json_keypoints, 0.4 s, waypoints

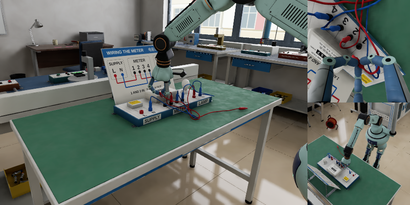R 634 -25 97, 17 -17 -97, -5 98 -18, 9, tips 0 -11 131, 12 5 133, -13 6 133. Base. Camera 27 742 423, 61 -71 -35, -76 -65 2
{"arm": {"points": [613.9, -4.5, 212.9, 635.1, -39.4, 99.2, 633.8, -10.9, 93.9], "thumb": [0.0, -10.6, 130.9], "index": [12.0, 5.0, 132.7], "middle": [-12.8, 5.5, 133.3]}, "base": [0.0, 0.0, 0.000]}

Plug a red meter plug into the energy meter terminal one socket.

{"arm": {"points": [604.3, -18.2, 224.4, 631.3, -35.0, 108.2, 636.2, -15.2, 108.3], "thumb": [0.0, -9.5, 130.9], "index": [6.1, 3.1, 129.6], "middle": [-5.2, 2.7, 128.7]}}
